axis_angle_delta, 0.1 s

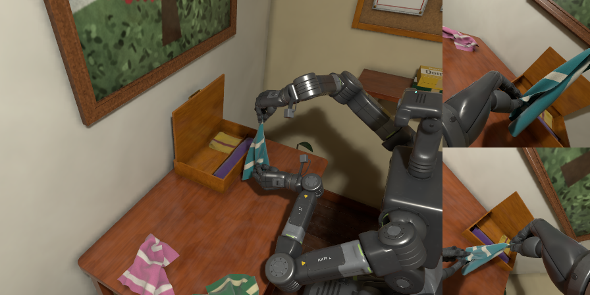R 560 -24 351, 19 -25 -95, 98 9 17, 0, tips 15 44 125, 23 53 126, 3 49 127, -13 47 122, -27 49 110. L 545 10 160, 74 -63 -24, -65 -76 1, 0, tips 15 -39 125, 22 -51 126, 4 -52 126, -13 -47 121, -28 -49 109. Camera 237 894 982, 37 -69 -62, -88 -47 0

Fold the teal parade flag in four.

right position: 0.0 0.0 0.1; gripper: 0.0; thumb: 0.3 2.5 -1.0; index: -0.3 -1.6 -0.6; middle: 0.1 -0.8 -0.4; ring: 0.0 0.0 0.0; little: 0.0 0.0 0.0
left position: 0.0 0.0 0.0; thumb: 0.2 -1.4 -0.6; index: -0.2 0.6 -0.3; middle: 0.0 0.1 -0.2; ring: 0.0 -0.7 0.1; little: -0.1 -0.6 0.1
